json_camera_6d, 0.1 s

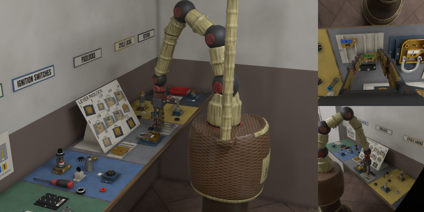R 6 114 2245, 1 94 33, -38 31 -87, 55. Base. Camera 892, 0 -94 -34
{"arm": {"position": [0.006, 0.114, 2.245], "rotation": [0.923, 0.118, -0.365, -0.384, 0.309, -0.870], "gripper": 0.055}, "base": [0.000, 0.000, 0.000]}

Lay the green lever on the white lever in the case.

{"arm": {"position": [0.006, 0.114, 2.245], "rotation": [0.923, 0.119, -0.365, -0.384, 0.309, -0.870], "gripper": 0.046}, "base": [0.000, 0.000, 0.000]}
